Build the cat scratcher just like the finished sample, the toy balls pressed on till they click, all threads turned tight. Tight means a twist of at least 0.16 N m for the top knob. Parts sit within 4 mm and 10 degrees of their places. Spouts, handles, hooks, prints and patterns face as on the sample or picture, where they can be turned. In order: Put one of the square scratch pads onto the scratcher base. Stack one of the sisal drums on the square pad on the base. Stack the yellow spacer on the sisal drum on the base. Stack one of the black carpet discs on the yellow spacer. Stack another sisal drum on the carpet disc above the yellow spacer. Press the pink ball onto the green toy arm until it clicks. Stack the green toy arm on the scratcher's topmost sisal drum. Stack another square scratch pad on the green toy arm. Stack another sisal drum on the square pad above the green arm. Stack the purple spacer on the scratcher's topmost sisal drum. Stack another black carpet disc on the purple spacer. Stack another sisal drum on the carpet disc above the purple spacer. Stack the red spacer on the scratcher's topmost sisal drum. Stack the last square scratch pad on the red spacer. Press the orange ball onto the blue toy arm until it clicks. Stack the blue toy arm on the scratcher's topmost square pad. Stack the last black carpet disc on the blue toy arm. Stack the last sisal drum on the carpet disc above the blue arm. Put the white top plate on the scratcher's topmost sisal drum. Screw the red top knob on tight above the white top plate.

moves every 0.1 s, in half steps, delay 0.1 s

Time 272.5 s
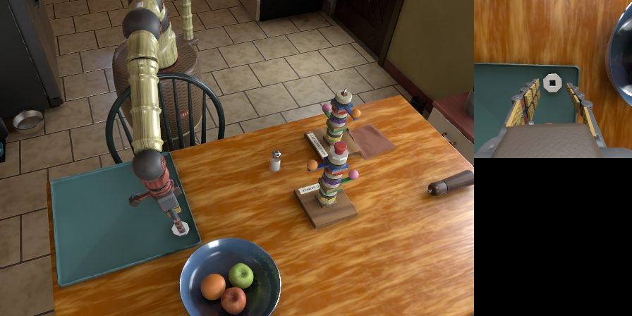C547 R458764431516598507541500409063e434652521

R502532507
R502536504500500500460
R500532503500500500460
R499526504500500500460
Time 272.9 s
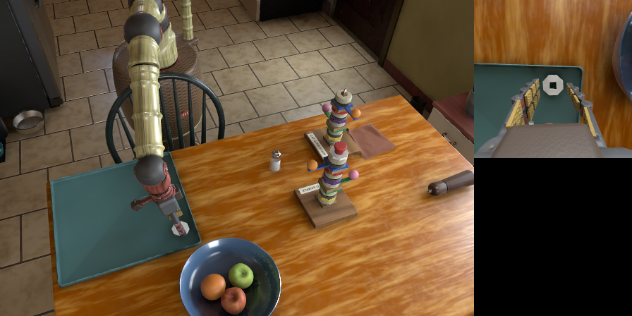C547 R459771431516598507541500409063e435656520

hold
R500500503499500499460
R500496503499500499460
R500496503500500500490
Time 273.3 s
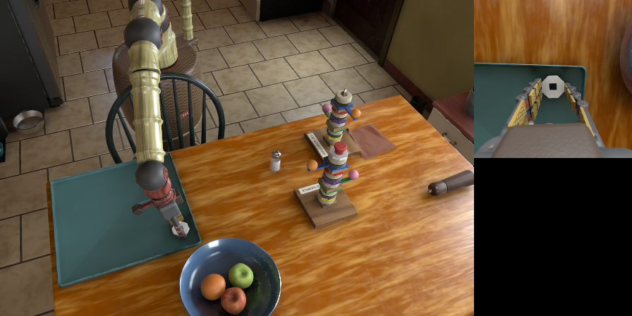C547 R459775431516598507541500409052e435658519

R500496503499500501490
R500496503499500501490
hold
hold
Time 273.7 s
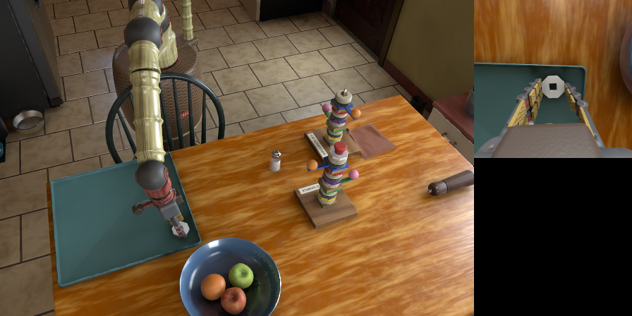C547 R459775431516599507541500409051e435657519

R500484503
R500468503
R502442504
R506422508
